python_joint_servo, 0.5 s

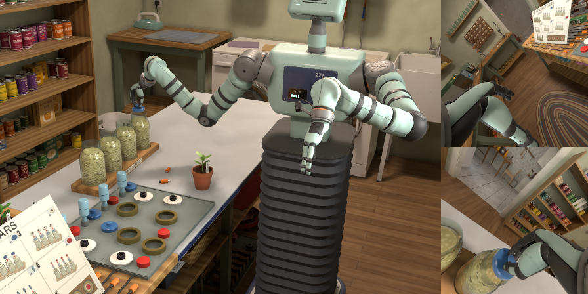R joints -6 32 84 109 47 -133 72, 24 -726 215, -1 0 -100, -28 -96 0, 11, tips 13 27 104, 17 51 106, 3 51 105. L joints 70 39 -42 98 85 -117 95, 555 109 322, 0 0 -100, -100 0 0, 81, tips 13 10 103, 18 -89 104, 3 -90 105. Torso joints 315. Base. Camera 1834 340 901, -86 -33 -39, -36 93 2
right.servo_j([-0.110, 0.556, 1.459, 1.894, 0.822, -2.318, 1.249])
right.gripper.move(0.011)
right.move_thumb(0.013, 0.027, 0.104)
right.move_index(0.017, 0.051, 0.106)
right.move_middle(0.003, 0.051, 0.105)
left.servo_j([1.230, 0.685, -0.730, 1.705, 1.479, -2.046, 1.666])
left.gripper.move(0.081)
left.move_thumb(0.013, 0.010, 0.103)
left.move_index(0.018, -0.089, 0.104)
left.move_middle(0.003, -0.090, 0.105)
torso.move(0.315)
base.move(0.000, 0.000, 0.000)

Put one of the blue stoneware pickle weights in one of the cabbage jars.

right.servo_j([-0.134, 0.521, 1.424, 1.884, 0.783, -2.234, 1.241])
right.gripper.move(0.000)
right.move_thumb(0.014, 0.037, 0.101)
right.move_index(0.017, 0.043, 0.103)
right.move_middle(0.003, 0.049, 0.104)
